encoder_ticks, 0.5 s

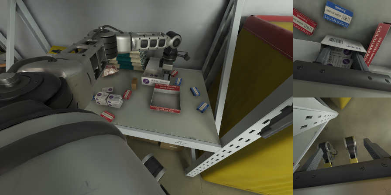R joints 110 33 -84 117 -67 98 -94, 330 -87 728, 0 0 -100, 0 -100 0, 110. L joints 84 50 -90 70 88 -85 -38, 531 358 543, 0 0 -100, -85 -53 0, 55. Torso joints 47. Base. Head 47 46. Camera 95 59 921, 48 51 -72, 73 -69 0
3300,2429,1098,3381,1286,3158,981,110,3009,2617,1020,2846,3049,1086,1620,55,47,0,0,2048,2579,2569

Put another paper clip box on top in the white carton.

3300,2429,1098,3381,1286,3158,981,110,3031,2622,1030,2854,3053,1055,1622,70,47,0,0,2048,2578,2569
